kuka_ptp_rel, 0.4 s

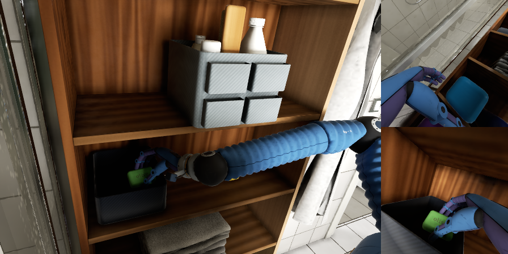R joints 140 26 -103 118 -134 51 -62, 683 171 1062, 32 57 -76, 88 10 46, 54, tips 15 9 145, 23 77 142, 5 78 143, -10 79 138. L joints -31 8 -4 111 25 45 61, 357 249 422, 87 -46 15, -41 -87 -27, 116, tips 15 27 139, 23 -111 142, 6 -111 142, -11 -112 137. Torso joints 152. Camera 105 286 1512, 83 -37 -42, -37 -92 8

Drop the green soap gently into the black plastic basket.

R: PTP_REL {A1 0.23, A2 -0.91, A3 -2.44, A4 -1.60, A5 4.94, A6 -6.57, A7 -9.87}
R: GRIP(39.4)
